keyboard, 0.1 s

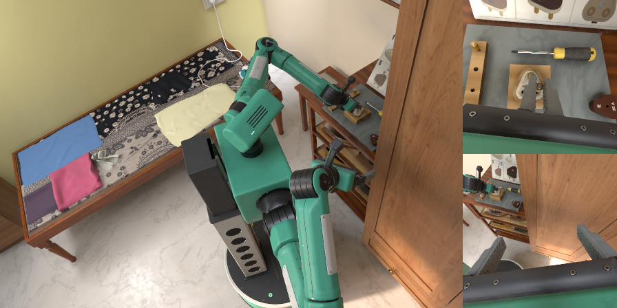R 135 842 536, 56 62 54, 77 -17 -61, 110. L 304 1280 1149, 63 74 25, 36 0 -93, 11. Base. Camera 1391, -18 78 59, 97 23 0

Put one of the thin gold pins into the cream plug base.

L> f1 x11
